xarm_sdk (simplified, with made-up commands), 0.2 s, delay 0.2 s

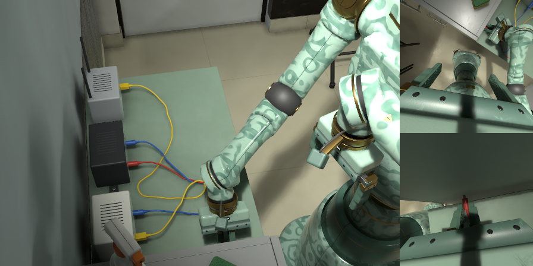R 490 -26 795, 14 48 -86, 96 -29 -1, 12. L 341 70 1151, 0 0 -100, 0 -100 0, 110. Base. Camera 774 387 1893, -28 -55 -79, -89 46 0
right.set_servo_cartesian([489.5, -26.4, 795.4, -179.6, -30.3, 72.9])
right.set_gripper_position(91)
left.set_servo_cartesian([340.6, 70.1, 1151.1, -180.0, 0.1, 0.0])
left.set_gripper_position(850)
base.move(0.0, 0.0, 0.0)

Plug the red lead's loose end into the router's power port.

right.set_servo_cartesian([487.7, -30.9, 804.0, -179.4, -30.3, 72.9])
right.set_gripper_position(0)
left.set_servo_cartesian([340.9, 70.3, 1151.0, -180.0, 0.0, 0.0])
